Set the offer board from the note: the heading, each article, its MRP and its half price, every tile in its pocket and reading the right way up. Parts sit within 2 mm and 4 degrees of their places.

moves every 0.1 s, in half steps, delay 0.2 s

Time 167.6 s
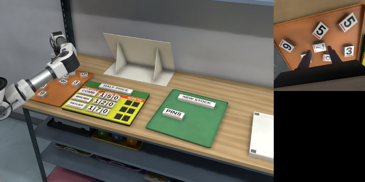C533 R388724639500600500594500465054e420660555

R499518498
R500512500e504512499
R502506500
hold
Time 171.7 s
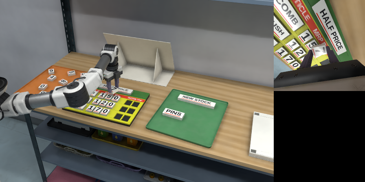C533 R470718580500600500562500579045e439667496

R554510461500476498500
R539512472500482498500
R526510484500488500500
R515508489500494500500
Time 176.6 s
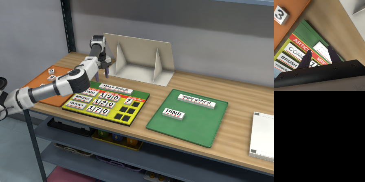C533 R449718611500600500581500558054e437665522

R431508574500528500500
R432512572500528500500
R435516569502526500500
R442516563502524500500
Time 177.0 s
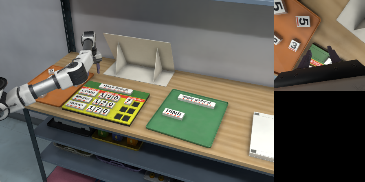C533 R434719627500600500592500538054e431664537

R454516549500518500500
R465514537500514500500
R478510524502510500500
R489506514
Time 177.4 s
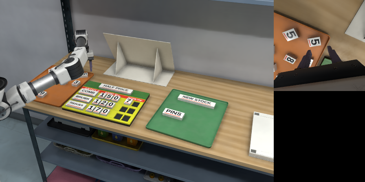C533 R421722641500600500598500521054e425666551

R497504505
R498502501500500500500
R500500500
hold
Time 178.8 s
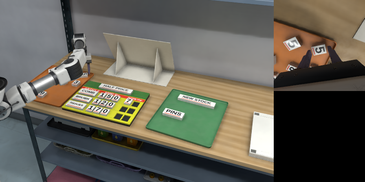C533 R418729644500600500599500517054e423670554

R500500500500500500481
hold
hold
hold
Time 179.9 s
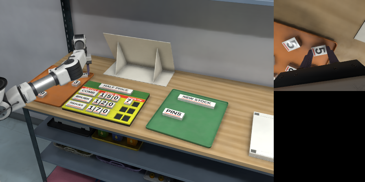C533 R418730644500600500599500517045e423670554

R500466500
R508466492500498500500
R519470482500494500500
R532476468500488500500
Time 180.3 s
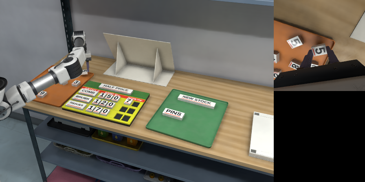C533 R418724644500600500599500517045e423668554

R543482455500484500500
R559490442498480500500
R569494434498476500500
R572498428500474500500e534508432
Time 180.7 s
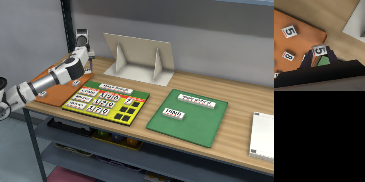C533 R426719636500600501596500527045e427665547

R570500428500474500500
R570500428500474500500
R572500430498474500500
R572500428498474500500
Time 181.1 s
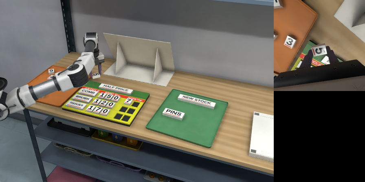C533 R441719620500600500589500545045e434666532

R572500428500474500500
R572500428500474500500
R572500430498476500500
R570500430498476500500
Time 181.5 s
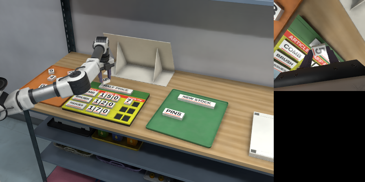C533 R457718605500600500578500562045e438666518

R570500428500474500500
R572500428500474500500
R572500430500474500500
R572500430500474498500
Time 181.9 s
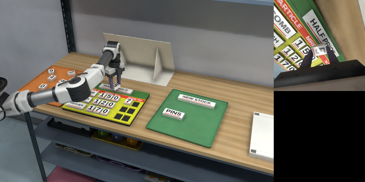C533 R472718589500600500565500576045e439668507

R570502428499474498500
R565504433498476500500
R559506442500480500500
R548510452500484500500
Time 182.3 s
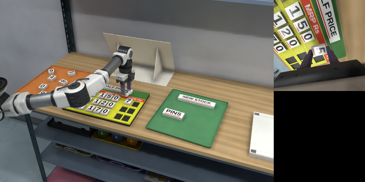C533 R488719574500600500549500587045e440669499

R535512465500486498500
R523510479499492498500
R513508487498496500500
R505508495
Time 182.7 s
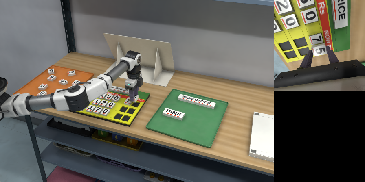C533 R497721564500600500538500592045e440671495

R502510499
R500506500
hold
R500500500
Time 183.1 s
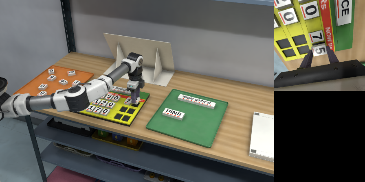C533 R499723563500600500537500593045e440672495

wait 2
R500508500
R502516500
R502518500
R500514500
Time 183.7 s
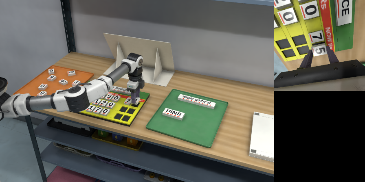C533 R498723563500600500537500593045e440672495

R500510500
R500510500
R500508500
R500506500
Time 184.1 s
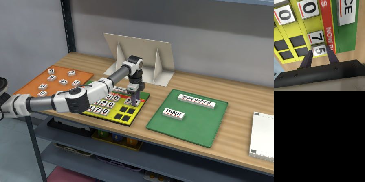C533 R499727563500600500537500593045e440674495

R500504500
hold
hold
R500500500502500500514
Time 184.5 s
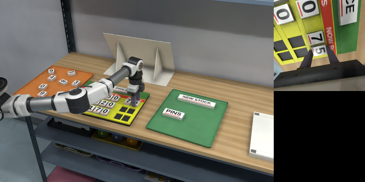C533 R499728563500600500537500593045e440674495

R500500500502500500509
hold
hold
hold
hold
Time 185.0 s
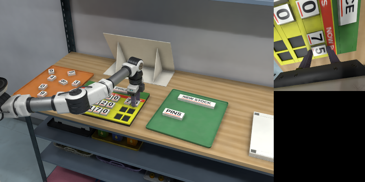C533 R499728563500600500537500593056e440675495

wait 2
R500494500
R500486500
R500476500
R498470501
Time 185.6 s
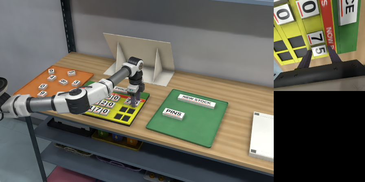C533 R499728563500600500537500593054e440674495

R490468506500504500500
R483472512500510500500
R468478521500516500500
R456484531500522500500
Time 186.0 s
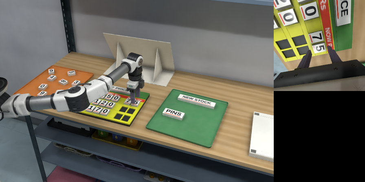C533 R498722564500600500538500592054e440671495

R441490540500530500500
R432494546500536502500
R429498549500538502500
R429500549500538500500
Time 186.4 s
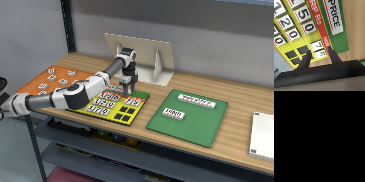C533 R489718570500600500553500585054e439668495

R429500549500536500500
R429500551501536502500
R429500551501538502500
R429500549500538500500
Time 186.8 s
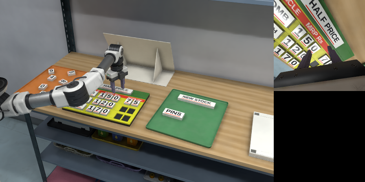C533 R473718581501600500575500566054e439666498

R429500549500538500500
R429500549501538502500
R429500549501538502500
R429500549500538500500
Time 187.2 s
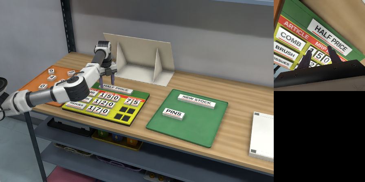C533 R457718592500600500591500542054e439664504

R429500549500538500500
R429500549500536502500
R429500549500536502500
R429500549500538500500
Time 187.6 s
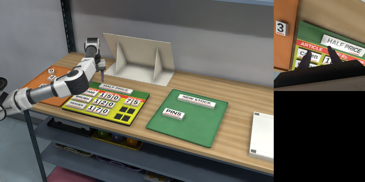C533 R442718603500600500599500515054e437661513

R429500549500538500500
R429500549502538500500
R429500549502538500500
R428498547500536500500e481498557
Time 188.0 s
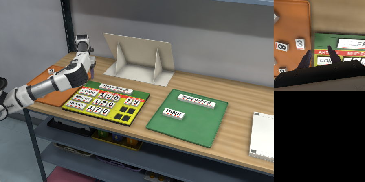C533 R426718613500600500599500486054e434659524

R427498549500536502500e476496558
R429500549500538502500e472494557
R431500550500538500500
R429500549500538500500
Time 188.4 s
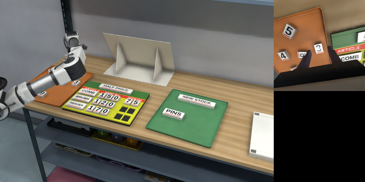C533 R410718624500600500591500459054e430657536

R429500549502538500500
R429500549502538500500
R429502549500536500500
R427504549500536500500
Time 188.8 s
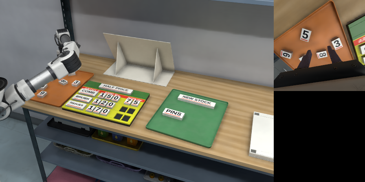C533 R395718635500600500576500435054e422656549

R429510549500538500500
R429512547502538500500
R434516544502534500500
R441516542500530500500
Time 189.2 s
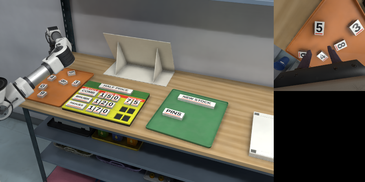C533 R379719646500600500554500416054e412656562

R453516534500524500500
R464512524502518500500
R478510515502512500500
R488506507500508500500
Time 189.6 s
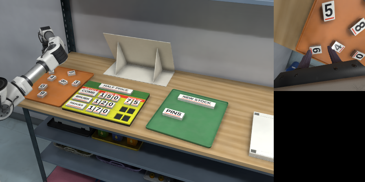C533 R366722655500600500533499406054e401658572

R495504503
hold
hold
hold
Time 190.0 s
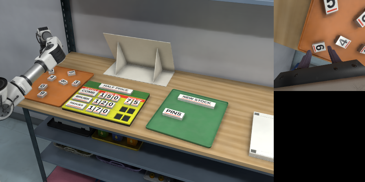C533 R363724657500600500527500404054e399659574

hold
R500508502
R501518502500498500500
R502524500
R500522500
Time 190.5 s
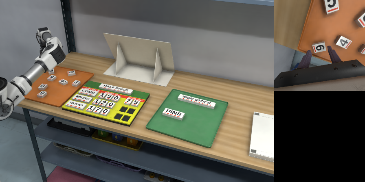C533 R363725657500600500527500404054e399660574

R500518500
R500514500
hold
R500502500
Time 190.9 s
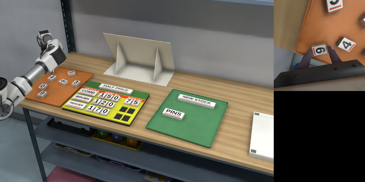C533 R363729657500600500528500404054e399662575

R500500500500500500481
hold
hold
hold
hold
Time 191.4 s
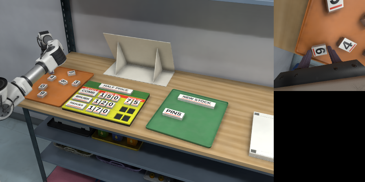C533 R363730657500600500528500404052e399662575

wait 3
R500492500
R500484500
R500474500
R500466498
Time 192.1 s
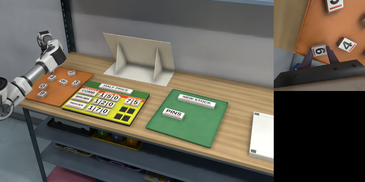C533 R363729657500600500528500404045e399662575

R508464494500496500500
R516468485500490500500
R528476476500484500500
R541484466500476500500
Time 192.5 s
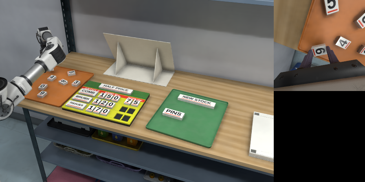C533 R364723657500600500529500404045e399659574

R551490456500470500500
R559494448500466500500
R562498445500462500500
R562500445498462500500
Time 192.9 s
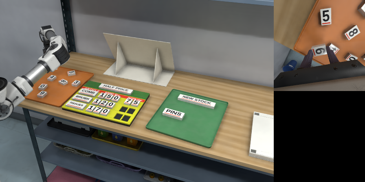C533 R372719649500600500545500411045e407656566

R562500445498464500500
R562500445498464500500
R564500445500462500500
R564500447500462500500
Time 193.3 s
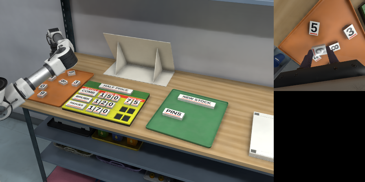C533 R386718637500600500568500427045e419655553

R562500447498464500500
R562500445498464500500
R564500445500462500500
R564502445500462500500
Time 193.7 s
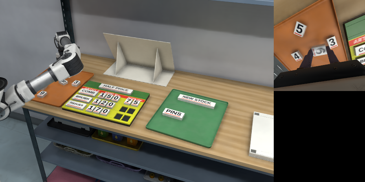C533 R400718625500600500586500449045e428656540

R562500445498462500500
R562500445498464500500
R562500447500464500500
R564500445500462498500
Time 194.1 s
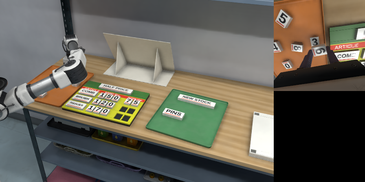C533 R413718613500600500597500476045e434658525

R564500445500462498500
R562500445500464500500
R562500445498464500500
R564500445498462500500
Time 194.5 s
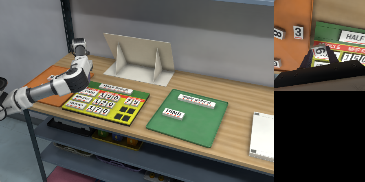C533 R427718601500600500600500504045e437660511

R564500445500462500500
R562502445500462500500
R562500447500462500500
R562500447499464498500
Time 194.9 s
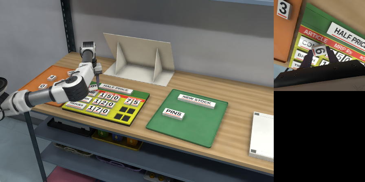C533 R441718589500600500595500532045e438663499

R562500445499464498500
R562500445500462500500
R564500445500462500500
R564500445498462500500
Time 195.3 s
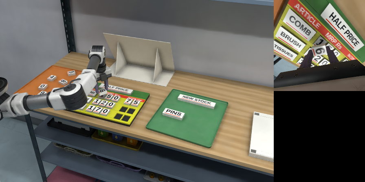C533 R455719577500600500582500557045e438666489

R562500445498462500500
R562500447500464498500
R557504450500466498500
R552506455500468500500
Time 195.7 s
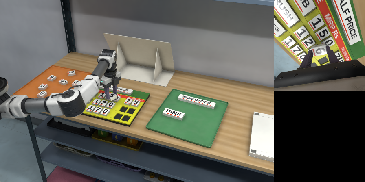C533 R468719565499600500562501578045e437668481

R544510463500476500500
R531512472498482500500
R519510482498488500500
R511508490500494500500
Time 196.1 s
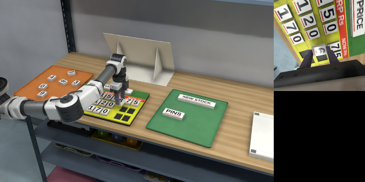C533 R480720555499600500543500590045e436671476

R505508495
R502510499500498498500
hold
R500502502500500500500
